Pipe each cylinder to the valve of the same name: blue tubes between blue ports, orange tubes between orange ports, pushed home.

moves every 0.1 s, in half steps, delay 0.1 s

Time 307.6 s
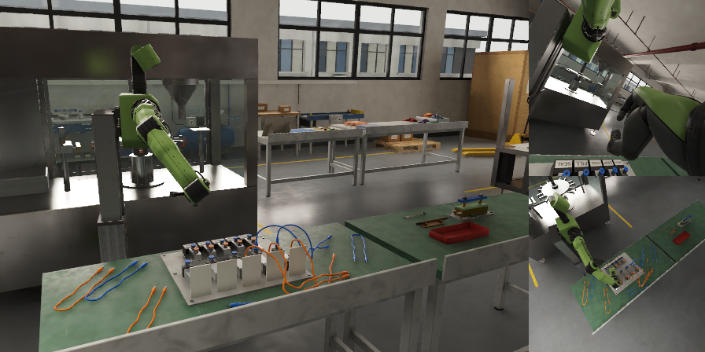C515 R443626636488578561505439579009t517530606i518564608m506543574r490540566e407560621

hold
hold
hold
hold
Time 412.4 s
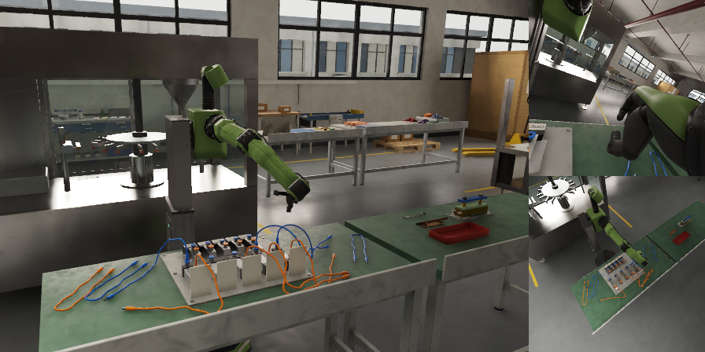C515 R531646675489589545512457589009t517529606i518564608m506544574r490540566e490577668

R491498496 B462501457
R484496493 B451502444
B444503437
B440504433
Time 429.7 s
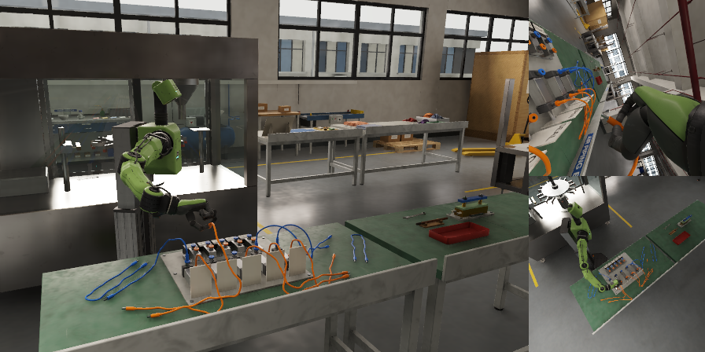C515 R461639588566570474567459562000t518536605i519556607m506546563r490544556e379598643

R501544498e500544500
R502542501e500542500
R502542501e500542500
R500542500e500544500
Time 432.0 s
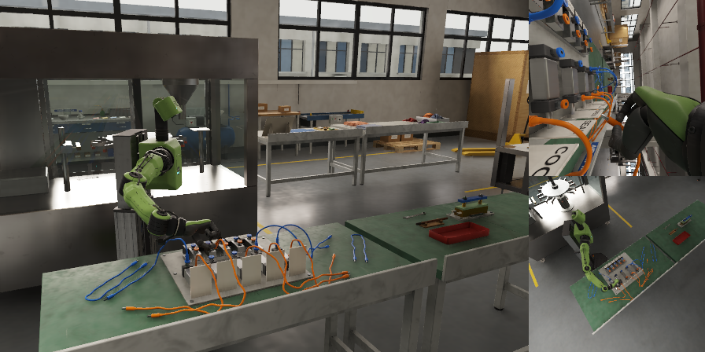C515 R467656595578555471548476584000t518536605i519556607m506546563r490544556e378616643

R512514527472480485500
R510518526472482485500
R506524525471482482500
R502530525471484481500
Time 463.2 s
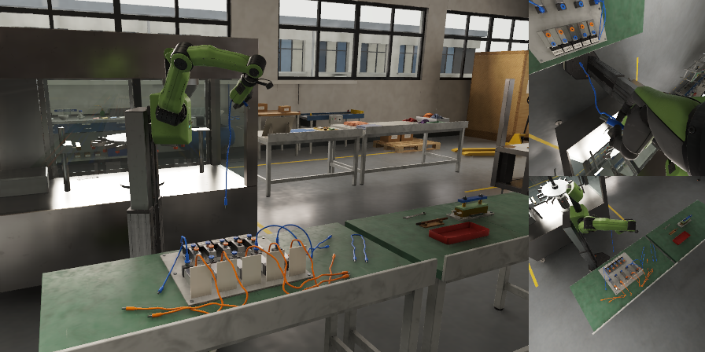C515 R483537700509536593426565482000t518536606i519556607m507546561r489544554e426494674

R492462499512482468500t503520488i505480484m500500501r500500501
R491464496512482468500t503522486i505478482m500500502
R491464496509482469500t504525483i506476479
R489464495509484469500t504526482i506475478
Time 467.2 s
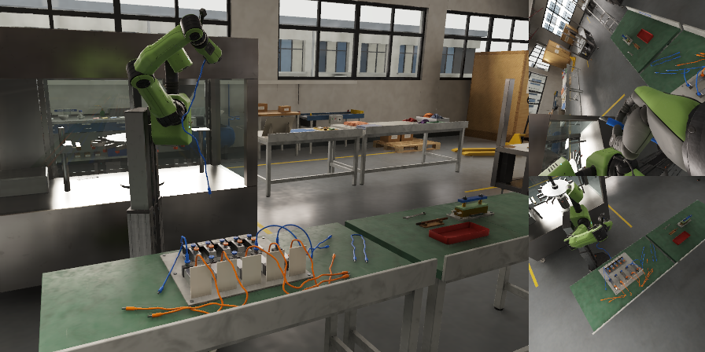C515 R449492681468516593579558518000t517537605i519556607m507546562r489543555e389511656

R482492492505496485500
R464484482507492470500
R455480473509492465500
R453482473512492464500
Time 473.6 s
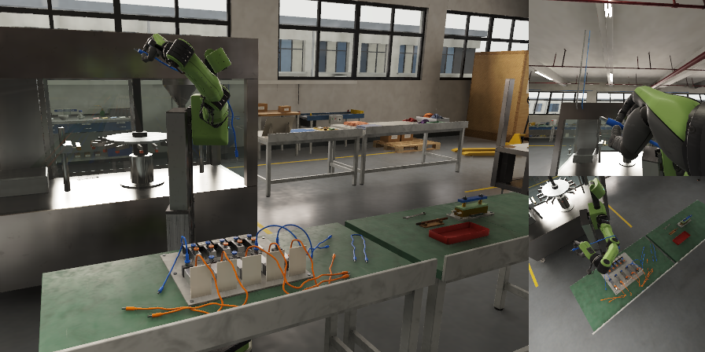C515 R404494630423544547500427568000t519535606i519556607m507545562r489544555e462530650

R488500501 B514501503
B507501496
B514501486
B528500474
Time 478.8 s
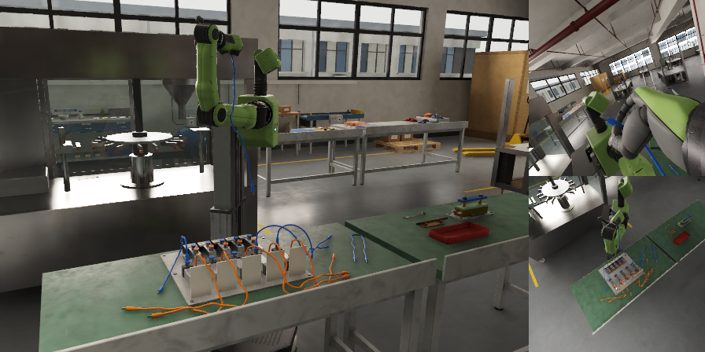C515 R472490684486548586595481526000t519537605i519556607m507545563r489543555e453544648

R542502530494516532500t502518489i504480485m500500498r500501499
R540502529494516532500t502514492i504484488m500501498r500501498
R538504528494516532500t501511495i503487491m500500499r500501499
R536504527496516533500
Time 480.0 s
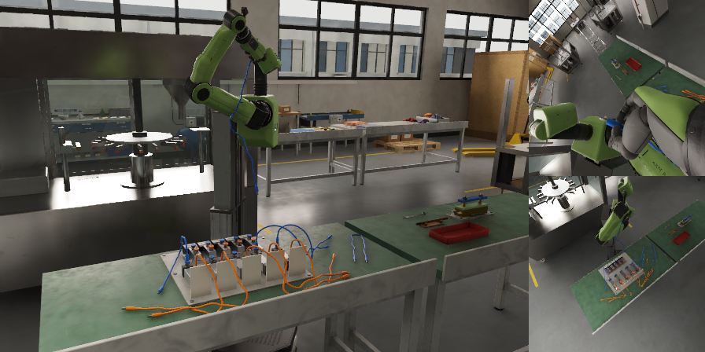C515 R494494699484542589585551491000t518536606i519556607m507545562r489544555e441524663

R524510515500520530500
R524512515500520530500
R524512515501522531500
R523510512501522531500
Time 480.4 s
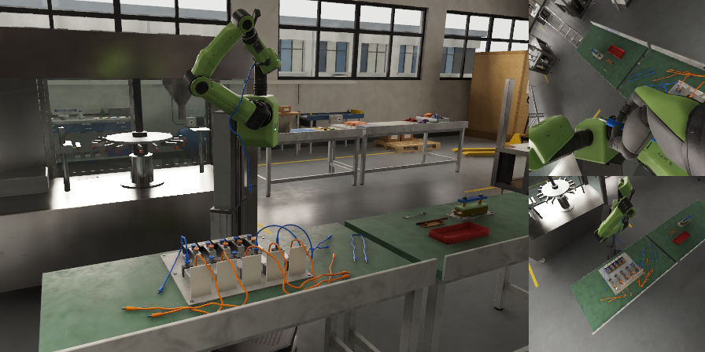C515 R500497702489537592566572479000t518535606i519556607m507545562r489544555e440516668

R522512510500522530500
R521512512500522529500
R519512511500522529500
R520514509500522529500
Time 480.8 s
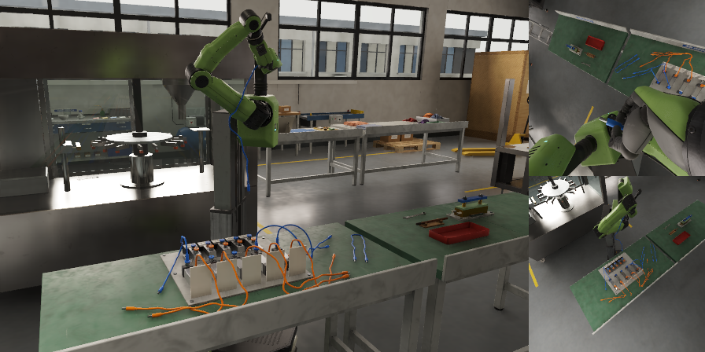C515 R505500705496535594543585470000t518535606i519556607m507545562r489544555e441511672

R521514507500524529500
R519514506500524529500
R520514504500524529500
R518512504499522526500
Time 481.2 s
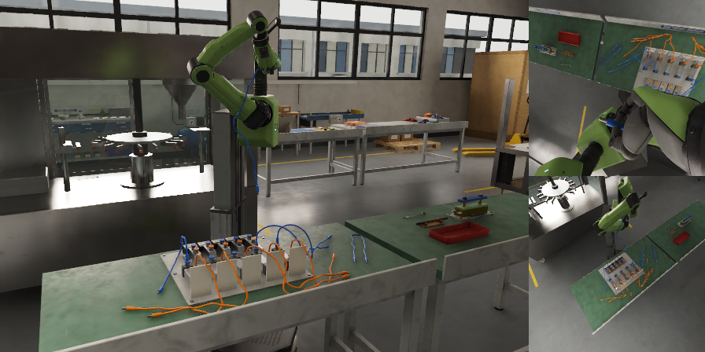C515 R509502706504535594521591465000t518535606i519556607m507545562r489544555e442507675

R510508502500514515500
hold
hold
R498498499500500500500
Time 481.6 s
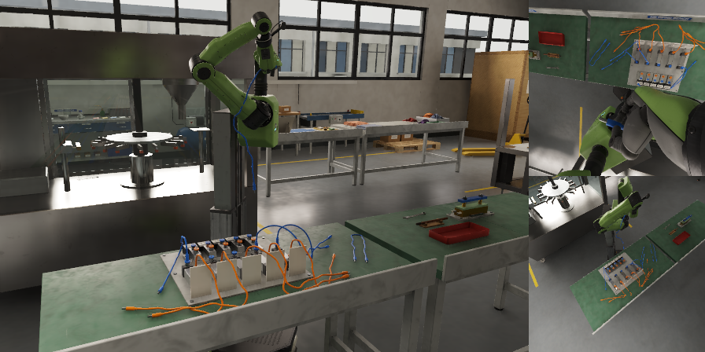C515 R511504706509535593509593464000t518535606i519556607m507545562r489544555e443504676

hold
R501500503
hold
R502500501
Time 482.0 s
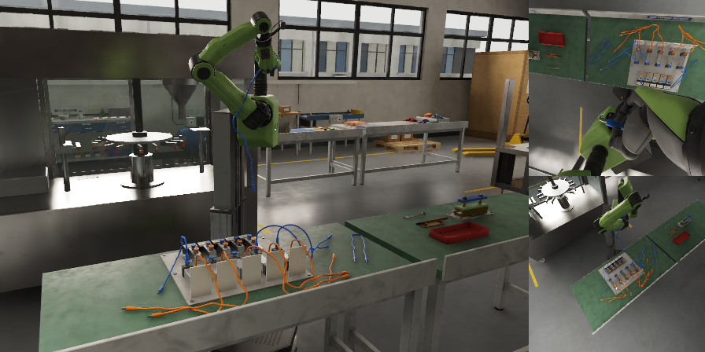C515 R511504706509535593509593464000t518535606i519556607m507545562r489544555e443504676

R506504501500508511500
R513510501499520522500
R519514502501526527500
R522514501501526527500
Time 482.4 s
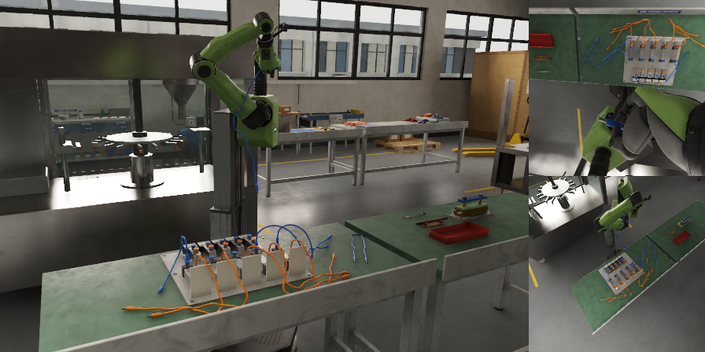C515 R514506706516536592493593464000t518535606i519556607m507545562r489544555e445502677

R520514500499526526500
R517514497499526526500
R517514497501526527500
R518514495499526526500
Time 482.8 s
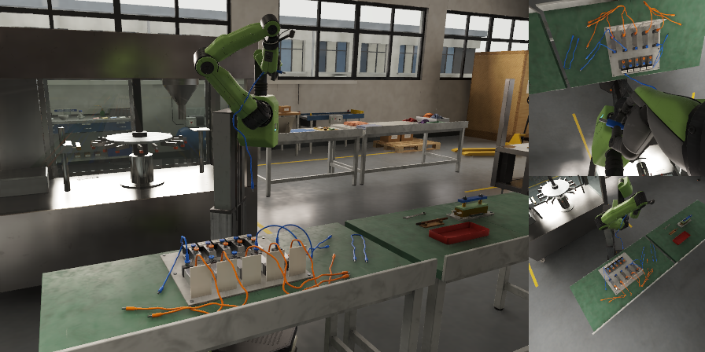C515 R518509705526540588467589469000t518535606i519556607m507545562r489544555e448498678

R518512493499526526500
R518512493499528526500
R519512491500528524500t503513493m500500501
R519514491500528524500
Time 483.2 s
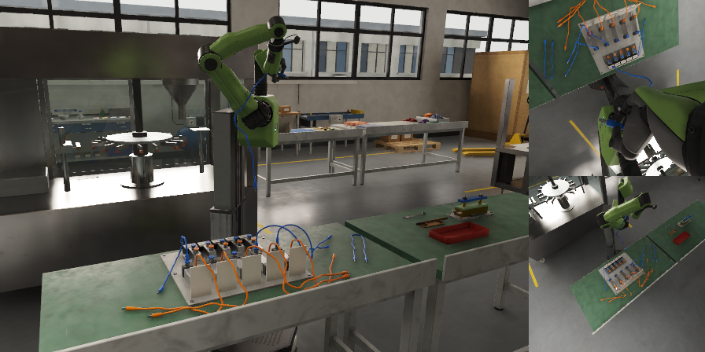C515 R522512703534546582447582476000t518535606i519556607m507545562r489544555e451496679

R518514488500528524500
R519512487502528525500
R522512486502528525500
R522512486501528522500
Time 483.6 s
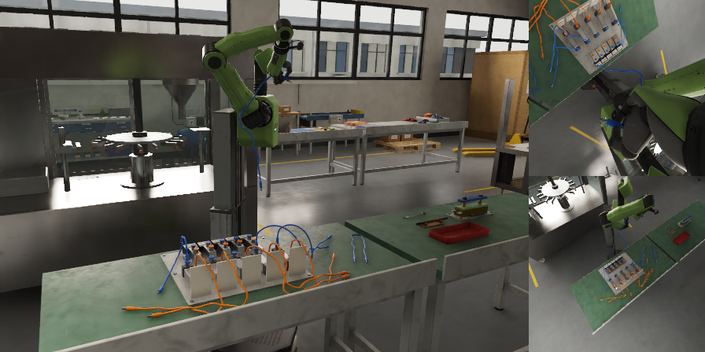C515 R527515700542552575429570491000t518535606i519556607m507545563r489544555e456494677

R522512486501528522500
R523512484501530522500
R523510482504530521500
R523512482504530521500
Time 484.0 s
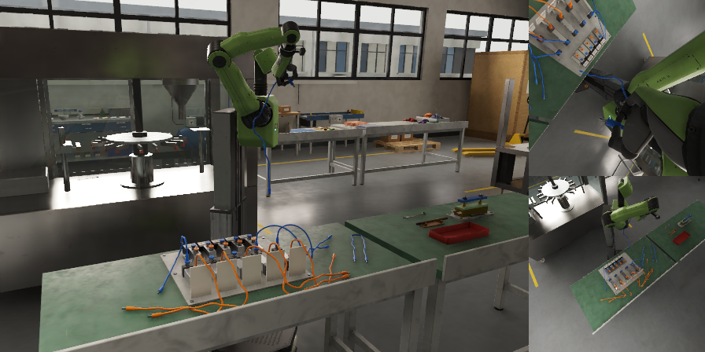C515 R533518696548559564417555511000t518535606i519556607m507545563r489544555e462492674

R526514481504528521500
R531516479504526521500
R537522481506522520500
R540530483507518518500
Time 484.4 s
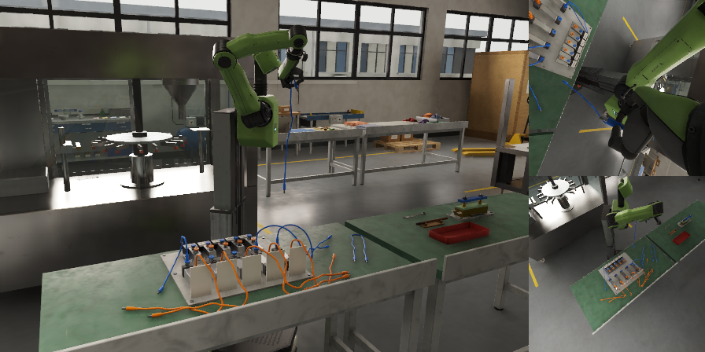C515 R538522691550565557414542528000t519536606i519556607m507545563r489544555e467492671

R543536482508514517500
R546542481508510517500
R547550484509506515500
R548558486510502513500
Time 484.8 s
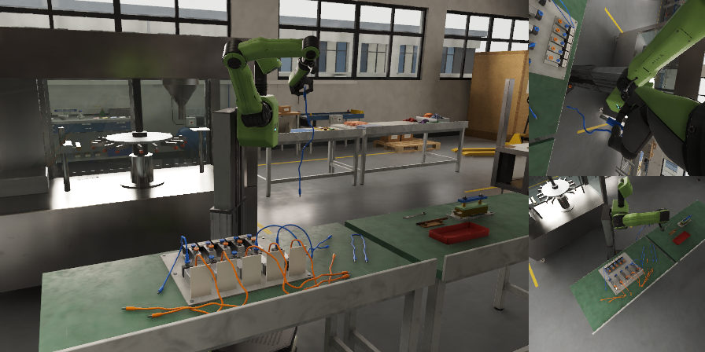C515 R549532687546568557412527539000t519536606i519556607m507545563r489544555e480493665

R547568488512500512500
R544578489512496512500t501515492i503485490r500499501
R540586494513492510500t502518489i504483487
R535594496515488507500t503521487i505480485
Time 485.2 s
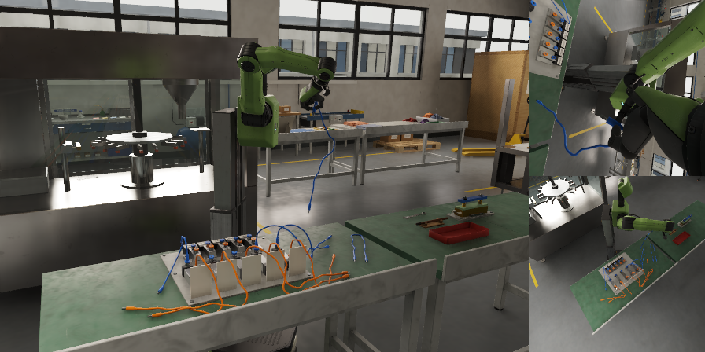C515 R558549685538566565409515538000t519536605i519556607m507545563r489543556e496496660

R526600501515486505500t503523485i505478482
R518602504515486505500t503525483i506476480
R508598506515488505500t503526482i506476479
R502592505514490504500
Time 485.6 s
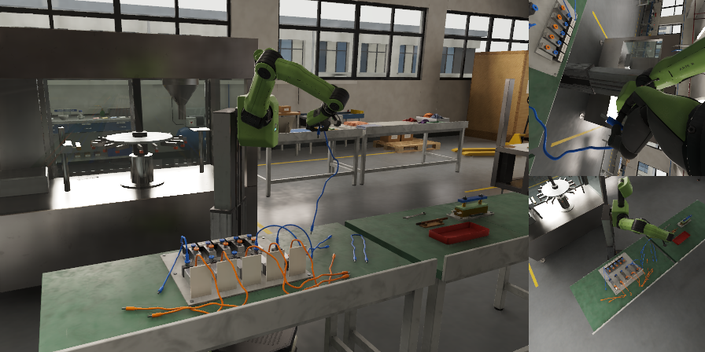C515 R562569685529559575405508530000t519536605i519556607m507545563r489543556e509502657

R495584506514490502500
R490574507513490501500
R490566509510494502500
R488556508508494501500
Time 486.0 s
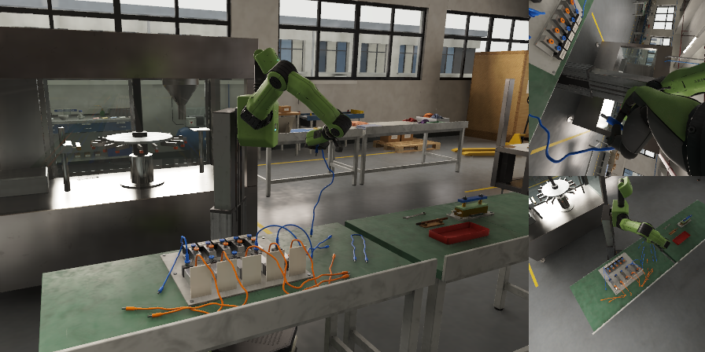C515 R560588687522550584403503524000t520537605i519556607m507545563r489543556e523513653

R488546508508494501500t502525483
R489538506506496501500t502521487i505478483m500500499r500501499
R489530504504498500500t501517490i504481486m500501498r500501498
R492522503504498502500t500513493i503485489e513514495
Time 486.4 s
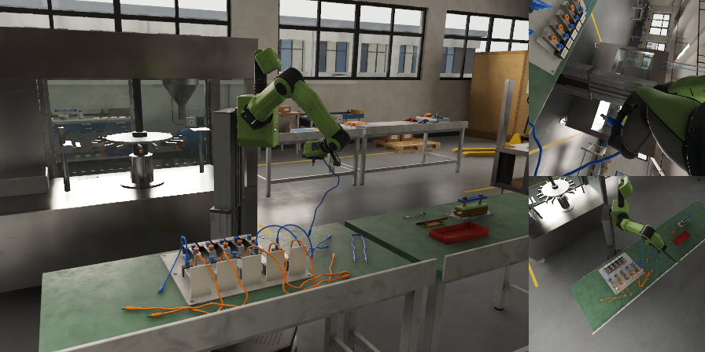C515 R557597688519545587402501521000t519537605i519556607m507545562r489544555e528517652

R495516502t500511494i503486490
R497508503t500511495i502487491m500500501r500500501
R499500502m500499501
R499500502500500500500i502487491
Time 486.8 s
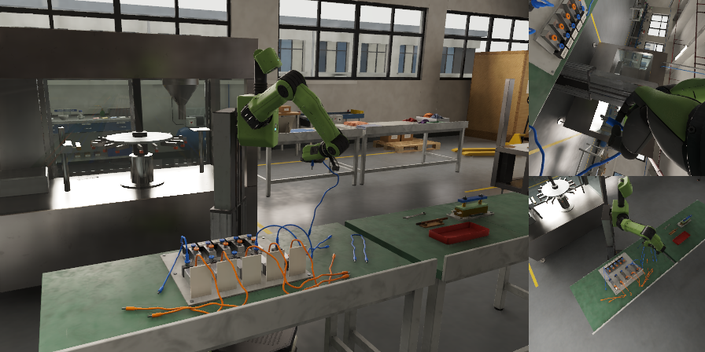C515 R557599689518545588402500520000t518536606i520556608m507546562r489544555e529519652

R500500500
hold
R500500500
hold
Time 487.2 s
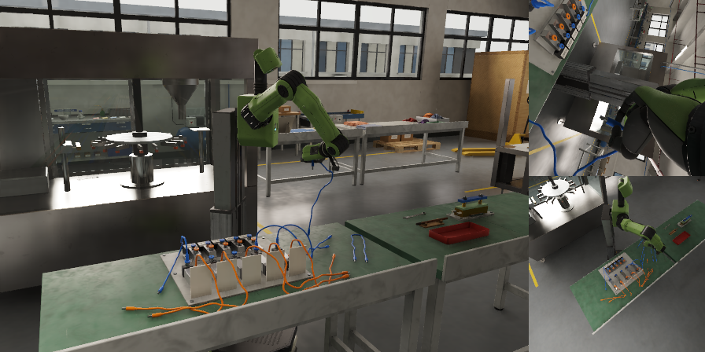C515 R557599688518545588402500520000t518536606i520556608m507545562r489544555e529520652

hold
hold
hold
hold
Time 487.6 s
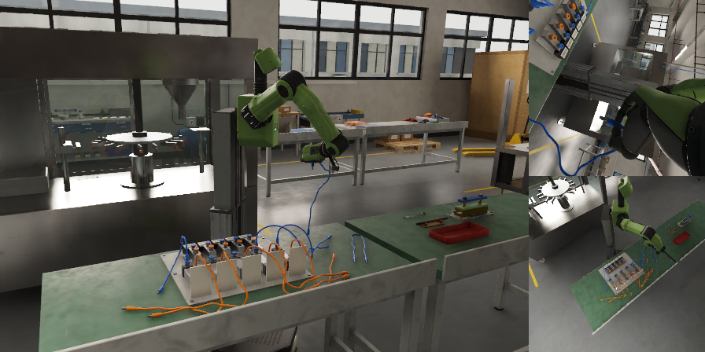C515 R556599689518545588402500520000t518536606i520556608m507545562r489544555e529520652

hold
hold
hold
hold
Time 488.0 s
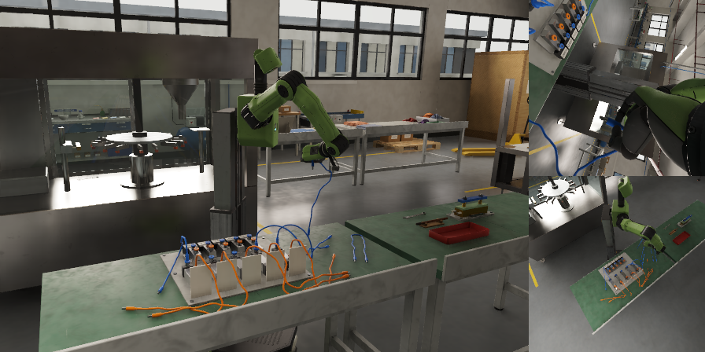C515 R556599689518545588402500520000t518536606i520556608m507545562r489544555e529520652

hold
hold
hold
Rt502512494m500500501
hold
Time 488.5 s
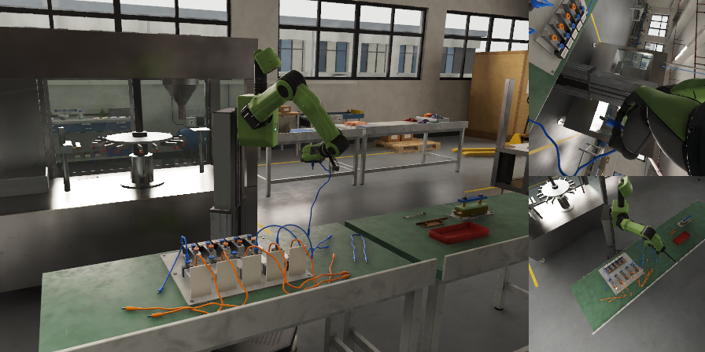C515 R556599689518545588402500520000t518536606i520556608m507545562r489544555e529520652

hold
R500488500503500499500
R501472498503498499500
R502464496
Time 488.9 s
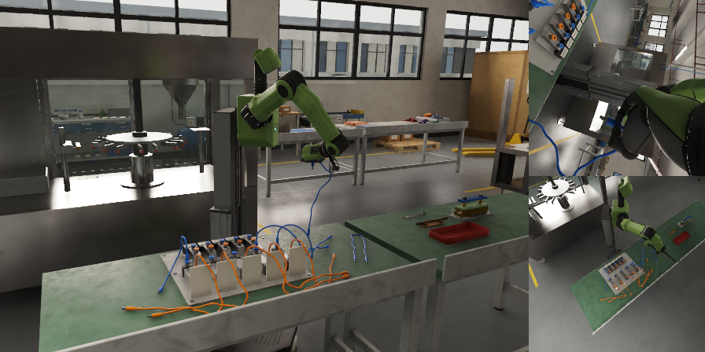C515 R557598688518544588402500520000t518536606i520556608m507545563r489544555e529519652

R502464496
R502464496
R502464496
R501464494t502513494i502487490
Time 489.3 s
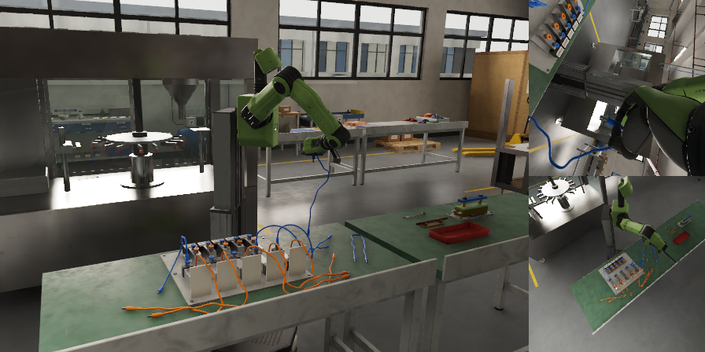C515 R557590688517544588402500519000t518536606i520556608m507545563r489544555e525516652

R501466494500500500500t503516492i503484488
R504468491499500497500t503519490i504482486
R506472487t503521487i505480483
R506478483t503524485i506478481
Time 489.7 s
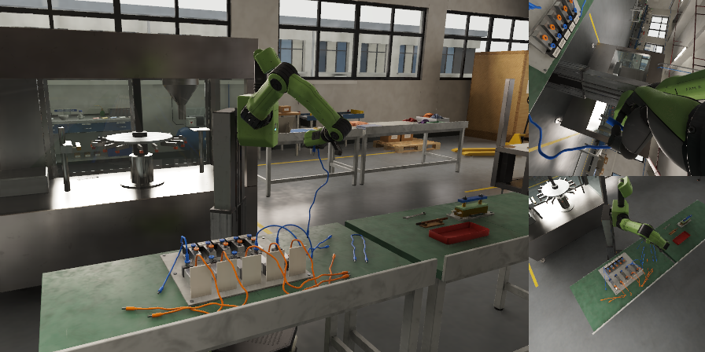C515 R558582686518544588402501519000t519536606i519556607m507545563r489544555e521512653

R506482481498502499500t503526482i506476478
R508482477499504497500
R509476471500504496500i507475478
R508478468499506497500
